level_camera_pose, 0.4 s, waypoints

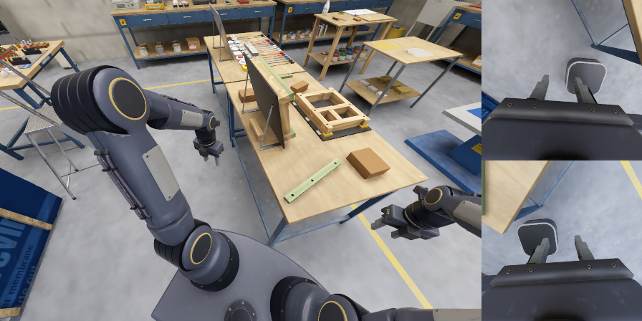R 482 581 149, 0 100 0, 90 0 -44, 51. L -127 580 442, 0 100 0, 90 -1 -43, 51. Base. Head 26 53. Camera 773, 0 79 61, 100 0 0
R621645287500600500590500456051 L468645361500600500590499457051 B500500500 E500500

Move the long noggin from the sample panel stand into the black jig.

B529611440 E500501
